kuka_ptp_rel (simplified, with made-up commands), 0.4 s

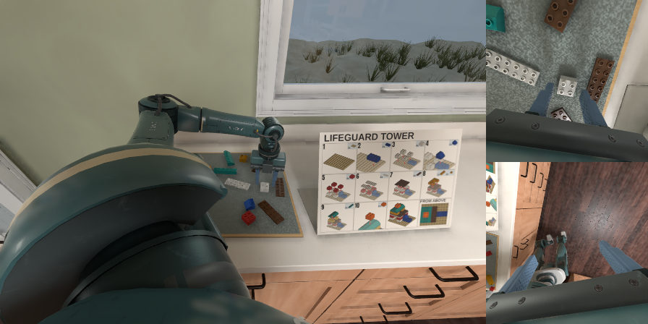R joints -16 143 43 84 -39 106 -150, 384 -272 465, 0 0 -100, 0 -100 0, 110. L joints 87 79 -100 103 -94 78 74, 402 429 48, 0 1 -100, 76 -65 -1, 48. Torso joints 456. Base. Head 57 37. Camera 76 73 498, 43 67 -60, 84 -54 0

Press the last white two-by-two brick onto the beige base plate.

L: PTP_REL {A1 -2.07, A2 -0.58, A3 -0.76, A4 -0.89, A5 -0.87, A6 -2.67, A7 -0.04}
